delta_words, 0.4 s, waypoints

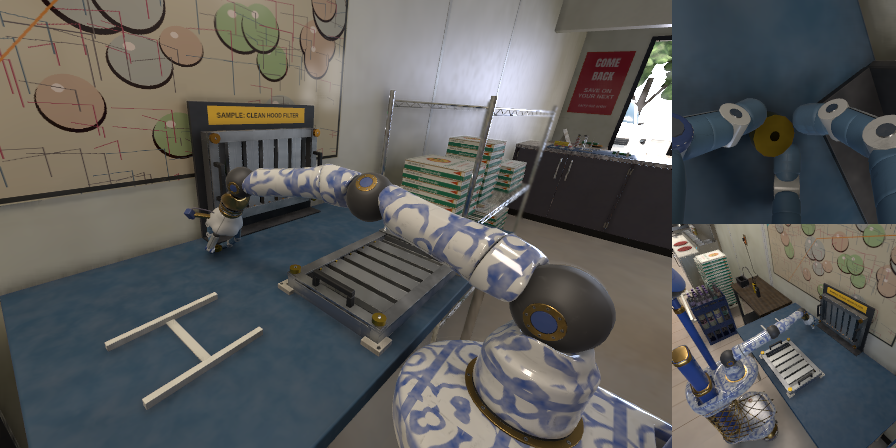R -320 421 788, -43 85 31, 18 -25 95, 22, tips 0 -21 146, 13 8 144, -17 12 146. Base. Camera 1301, 3 39 92, 100 -7 0

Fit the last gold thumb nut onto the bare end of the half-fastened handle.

R right 2 up 13 near 1 tipaway 0 close 19t500506498i496498498m508490495 B500500500
